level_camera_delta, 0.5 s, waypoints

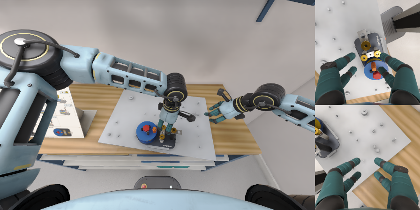R 268 437 288, -30 90 31, 73 1 68, 30, tips 19 -23 131, 19 23 131, -19 23 131, -19 -23 131. L 46 429 228, -1 100 1, -47 0 -88, 53, tips 19 35 131, 19 -34 131, -19 -34 131, -19 34 131. Base. Head 0 52. Camera 581, 0 78 62, 100 0 0

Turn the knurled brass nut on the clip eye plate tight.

R499500500500500500501t500500500i500500500m500500500r500500500 L440454506477480448502t500501500i500498500m500499500r500501500 B500500500
